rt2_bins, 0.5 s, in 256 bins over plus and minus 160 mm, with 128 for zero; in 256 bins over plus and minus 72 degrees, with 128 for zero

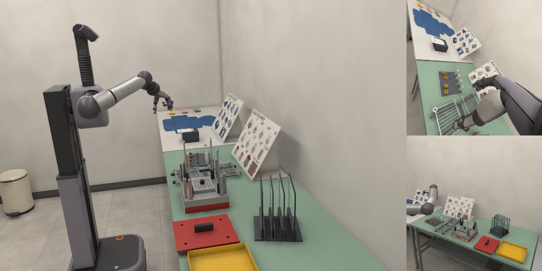R 414 -197 1148, -5 14 -99, 87 50 2, 73, tips 13 -4 104, 20 82 105, 5 82 105, -8 34 55. Base. Camera 362 -1840 1503, 14 95 -29, 98 -17 -6

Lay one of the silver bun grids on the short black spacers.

0 171 133 49 122 127 67 24 128 128 128 128 128 128 128 128 128 128 128 128 128 128 128
